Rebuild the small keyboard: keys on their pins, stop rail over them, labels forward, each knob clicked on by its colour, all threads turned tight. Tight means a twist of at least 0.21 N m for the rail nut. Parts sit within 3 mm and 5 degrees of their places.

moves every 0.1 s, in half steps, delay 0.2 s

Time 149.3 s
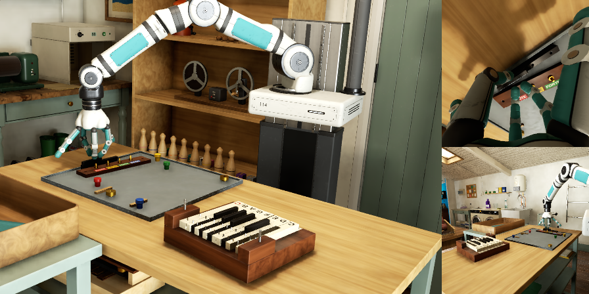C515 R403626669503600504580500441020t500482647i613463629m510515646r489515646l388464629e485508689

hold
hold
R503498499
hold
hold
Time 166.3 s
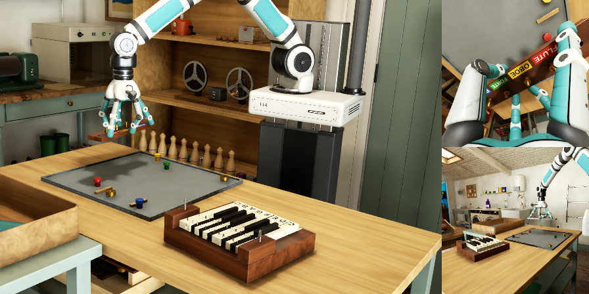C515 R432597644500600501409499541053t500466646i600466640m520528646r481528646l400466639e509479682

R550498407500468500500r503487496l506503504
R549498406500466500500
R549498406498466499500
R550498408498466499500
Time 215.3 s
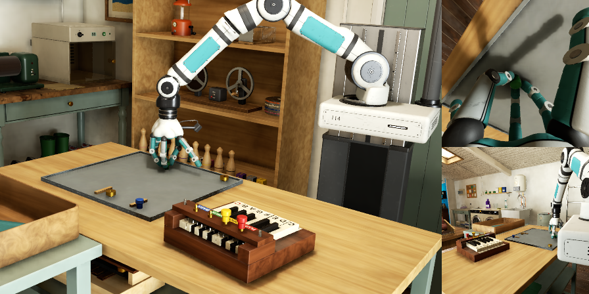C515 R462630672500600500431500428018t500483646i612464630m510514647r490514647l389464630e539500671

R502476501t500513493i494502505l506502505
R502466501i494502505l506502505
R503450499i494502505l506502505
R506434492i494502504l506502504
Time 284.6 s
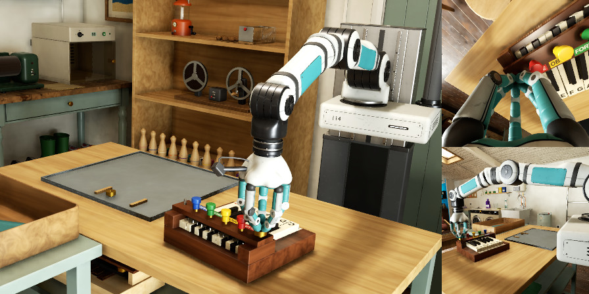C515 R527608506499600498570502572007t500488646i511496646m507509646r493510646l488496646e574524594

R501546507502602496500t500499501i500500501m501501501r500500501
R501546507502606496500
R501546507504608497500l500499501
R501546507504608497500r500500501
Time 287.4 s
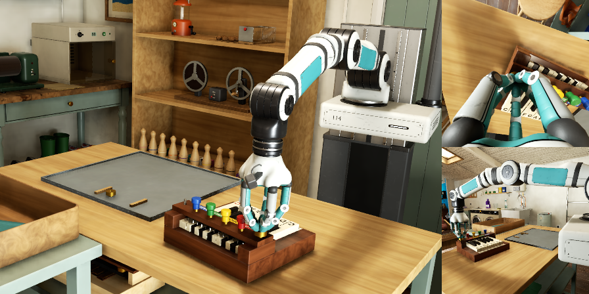C515 R526608506499600499492501600008t500488647i511494647m509508646r495511646l489497646e574525594

R504546504503538499500l497496502
R504546504i503503502m498507503
Rr492498503
R504546504504502497500i504503502m498508503r491498503l496495503
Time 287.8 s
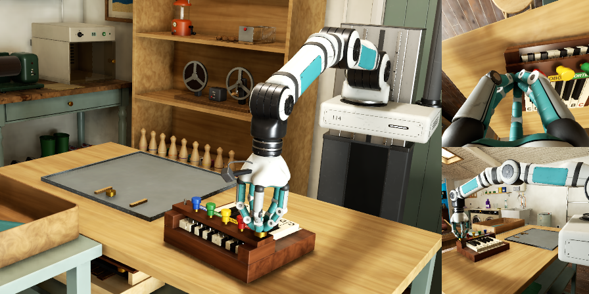C515 R526608506499600498527502596009t500487647i511494646m509508646r497513646l489497646e574524594

R503534504t500492502i508502502m500512503r488501503l492494503
R502514501t500488501i512501501m503516502r484505502l488493502
R502498501t500486501i517499501m506520502r482510502l483491502
R502484501t500495499i517498501m506512501r484512502l482492502
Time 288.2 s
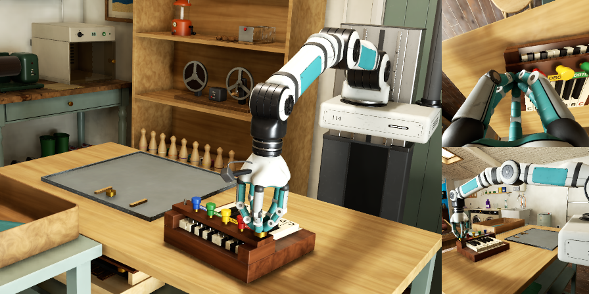C515 R526608506500600500528501596017t500481648i514496646m508514647r491510646l487495646e574525594

R501474503500476500500t500500499i505497500m504500499r495508501l489497501
R502476505500436500500i498498500m501495499r505502499l500502499
R500486504500412500500m500494499r508499499l505504499
R501496503498408499500i496500499
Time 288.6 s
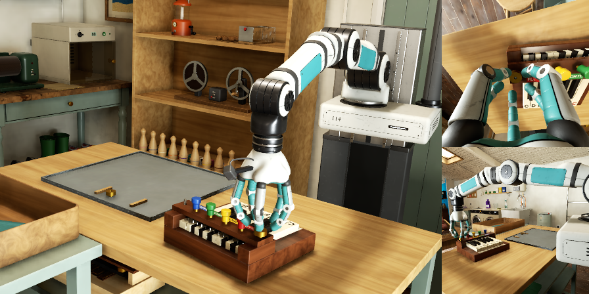C515 R526605506500600500506500600037t500476647i526493647m514522648r480521648l472489648e574523594

R501500503498406499500l504502499
R498500504500406500500
R498498504500406500500
R500500504500406500500
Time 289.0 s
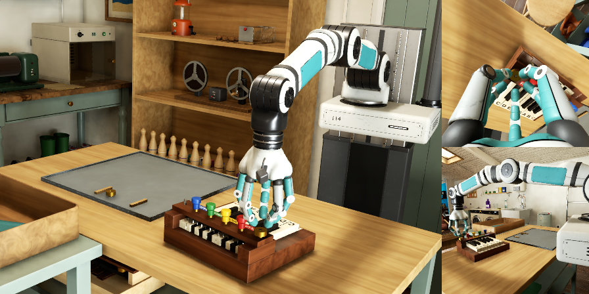C515 R526604506500600500439500579032t500476647i522493646m514519647r485519647l477492647e574523594

R501506503500430500500r501500500
R501518503500470500500
R501524503
R500522504
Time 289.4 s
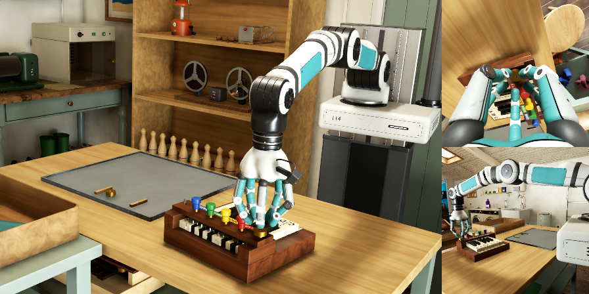C515 R526607506500600500409500541031t500476647i522493646m514519647r486519647l478492647e574524594

R500518504
R500512504
R499506502
hold
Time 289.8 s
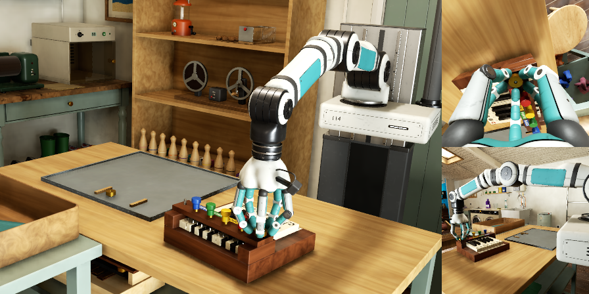C515 R526610506500600500409500541031t500476647i522493646m514519647r486519647l478492647e574526594

hold
hold
R500498504497498501500t500503500i498500500m498498500r501497500l502501500
R500498504t500506499i496501500m497495499r503495499l504502500
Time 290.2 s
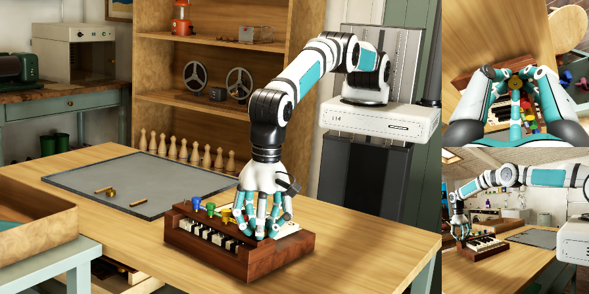C515 R526611506500600500409500541031t500476647i522493646m514519647r486519647l478492647e574526593

Ri496501500l504502500
R501498503t500506500i495501500m497495500r503496500l505502500
Rt500501500i499500500m499499500r501500500l501500500
Rt500509495i488504493m492489492r507490493l512504493
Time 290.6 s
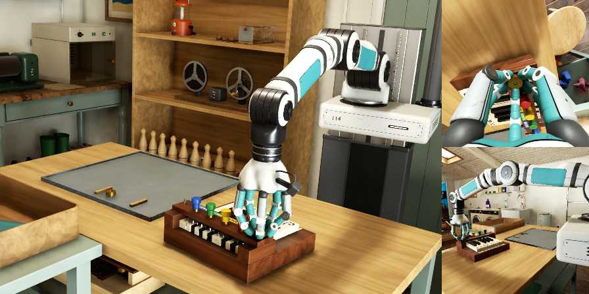C515 R526610506500600499409500541024t500481648i519494647m512516648r488516647l480494647e574525594

Rt500517489i477507485m485479483r514480484l524507484
Rt500523485i470510478m481473476r518474477l531510477
Ri471509479m481475478r518476479l529510479
hold
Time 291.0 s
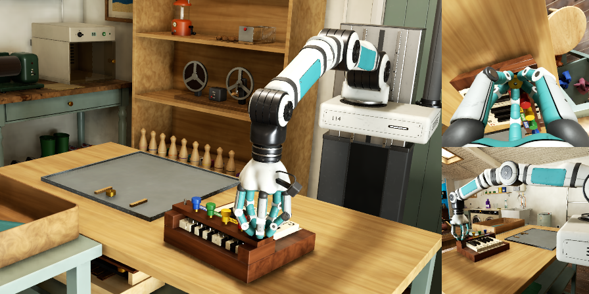C515 R526611506500600499409500541020t500482646i518495645m512514646r490514645l483493646e574525594

R500496504500502500500i472508480
R500496504500506500500l527511480
R498496504500512500500
R498496504500514500500
R500496504500516500500
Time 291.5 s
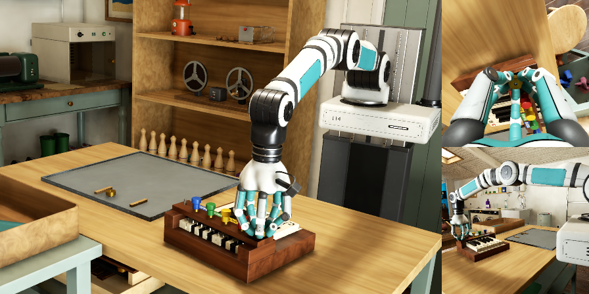C515 R526611506500600500411500545020t500482646i517495646m512514646r490515645l483494646e574525594

R499496502500518500500m478477478
R499496502500520500500r515475479l527509480
R498496504500520500500
R498496504500518500500m476478478r514474480l528507480
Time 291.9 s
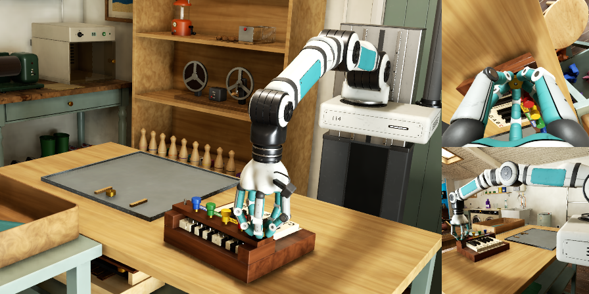C515 R527611506500600500417500556020t500482646i517494646m513513646r491516645l483496645e574525594

R498496504500516500500
R498496504500514500500
R498496504498512499500
R498496504498508499500i473511480m475479478r513473480l528506481
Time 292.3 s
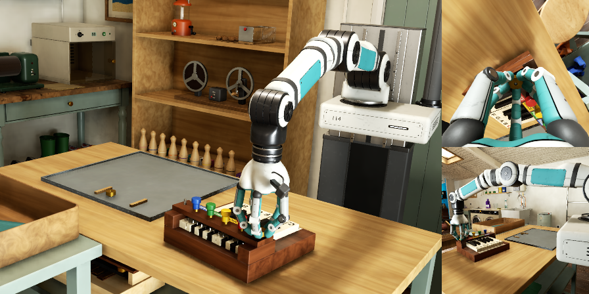C515 R527611506500600500424500565020t500482646i517493646m514513646r491515645l483496645e574525594

R498496504500506500500
hold
hold
hold
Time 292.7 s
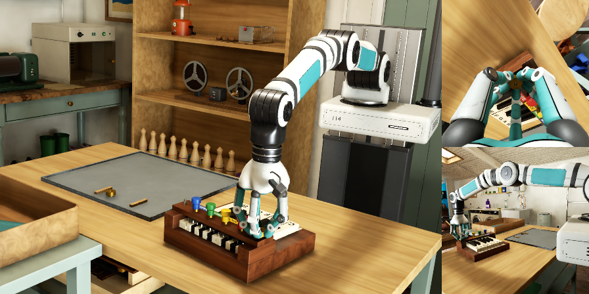C515 R526611506500600500426500567021t500482646i517494646m513514646r491515645l483495646e574525594

Rt500511494i485507492m487488491r507485492l515503492
Rt500501500i499500500m500499500r500499500l501500500
Rt500499500i501500500m500501500r500501500l499500500
Rr500500499
Rt500500499i500501499m500500499r500500499l500500499
Rt500500499i501500499m500501499r499500499l500500499
Rt500499499i502500499m501502499r499501499l499499499
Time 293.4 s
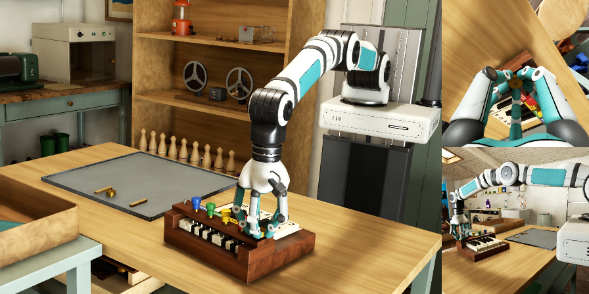C515 R526611506500600500427500568025t500479647i519493646m515515646r490517646l480495646e574525594

Rt500499499
Ri501500500r499501500
hold
hold
R501498503500498500500
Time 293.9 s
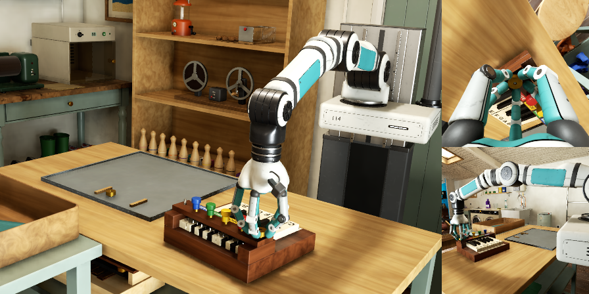C515 R526611506500600500427500568028t500478646i521493645m515517646r489518645l479494645e574525594

R501498503500496500500i499500500
R501498503500492500500
R501498503500486500500t500500501i500500501m499501501r499500501l500500501
R500498504500478500500t500499501i501500501l499500501
R500498504500474500500r499500501
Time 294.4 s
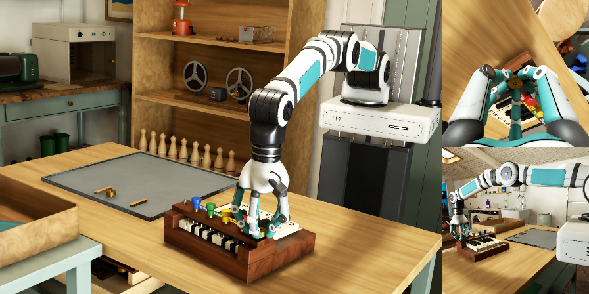C515 R526611506500600500424500564028t500478646i520493645m515517646r489518645l479494645e574526594

R500498504500472500500i501500500m499501500r499500500l499499500
R501498503500474500500i501500500
R501498503500478500500r499501500
R501498503498486499500
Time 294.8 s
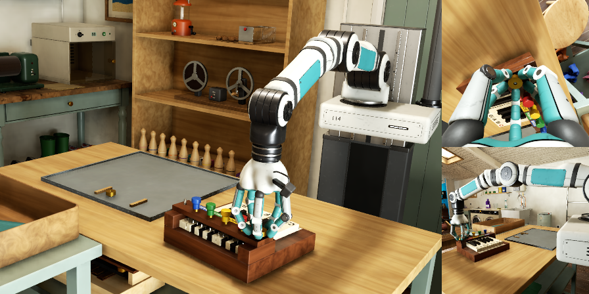C515 R526611506500600500412500548030t500477647i521493646m514518646r487518646l478493646e574526594

hold
hold
hold
R498496504501500503500t500503500i497501500m498498500r501498500l502501500
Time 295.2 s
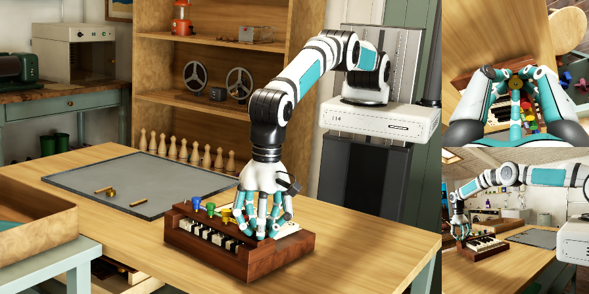C515 R526611506500600499409501541030t500477647i522493646m514519646r487519646l478493646e574525594

Rt500505500i496502500m497497500r502496500l504501500
Rt500505500i496502500m497497500
Rt500501500i498501500m497496500r502496500l504501500
Rt500499500i500500499m497496500r500500501l499500500
